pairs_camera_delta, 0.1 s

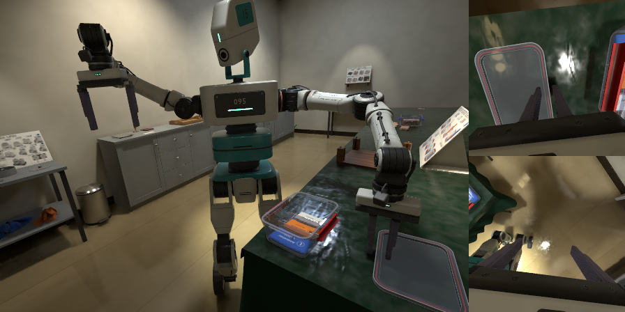R -387 -101 707, 8 95 30, -100 7 2, 128. L 392 256 591, 8 95 30, -81 -11 57, 30. Base. Camera 464, -8 -95 -30

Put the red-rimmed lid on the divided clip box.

R: position x=+0 y=+0 z=+0 | L: position x=+0 y=+0 z=+0 grip=-30 | base forward=+0 left=+0 turn_left=+0.0
